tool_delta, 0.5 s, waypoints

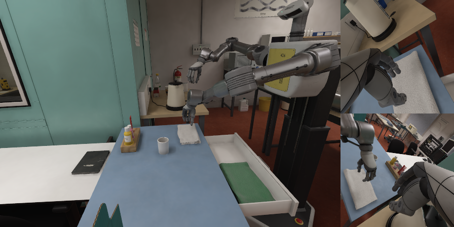R 172 250 1284, -11 99 -9, -79 -14 -60, 24, tips 15 30 134, 25 70 135, 6 71 135, -11 71 132. L 114 477 1061, 0 100 -2, 27 -1 -96, 50, tips 13 -18 134, 25 -84 135, 7 -84 135, -11 -85 132. Base. Camera 1381, -2 36 93, 100 4 0

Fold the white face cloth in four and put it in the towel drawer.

R500500500500500501500t500499500i500500500m500501500r500499500 L492478534499501527501t500500500i500500500m500500500r500500500 B500499500
